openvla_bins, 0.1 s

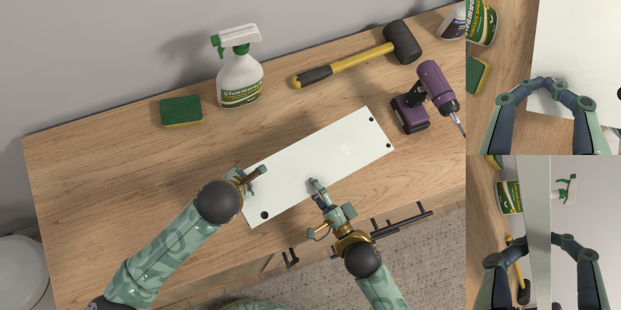R 152 53 875, -52 -83 19, 5 -26 -96, 8, tips 0 -12 96, 0 7 94. L 23 43 845, 26 -16 95, 52 85 0, 0, tips 0 5 95, 0 -3 96. Camera 970, 0 -34 -94

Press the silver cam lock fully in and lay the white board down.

128 128 128 128 128 128 1 128 128 128 128 128 128 128 128 128 128 128 128 0 128 128 128 128 128 128
